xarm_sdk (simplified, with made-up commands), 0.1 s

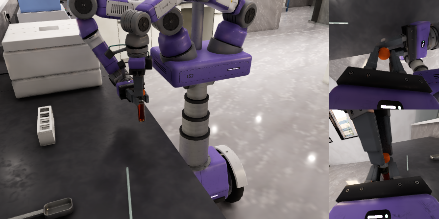R 274 -365 156, 99 10 0, 10 -99 0, 26. L 267 -368 189, -1 0 -100, -93 37 1, 33. Camera 1088 -599 588, -81 32 -49, 37 93 -1
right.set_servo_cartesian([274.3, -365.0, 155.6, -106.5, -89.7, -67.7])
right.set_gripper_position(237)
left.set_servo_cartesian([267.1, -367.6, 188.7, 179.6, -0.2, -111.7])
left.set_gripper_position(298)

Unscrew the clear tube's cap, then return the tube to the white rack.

right.set_servo_cartesian([272.9, -365.8, 155.9, -77.3, -89.6, -97.2])
right.set_gripper_position(0)
left.set_servo_cartesian([266.6, -368.5, 187.6, 180.1, -0.3, -104.2])
left.set_gripper_position(1)
